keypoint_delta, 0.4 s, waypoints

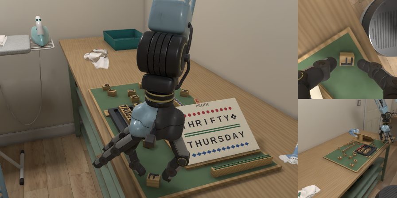R 14 431 549, -5 100 1, -97 -5 23, 38, tips 0 -32 176, 30 125 157, 0 29 178, -30 125 156. Camera 484, 0 41 91, 100 -1 0

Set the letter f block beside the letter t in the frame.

R500511500476499506525502494t500508500i500500500m500492500r500501499
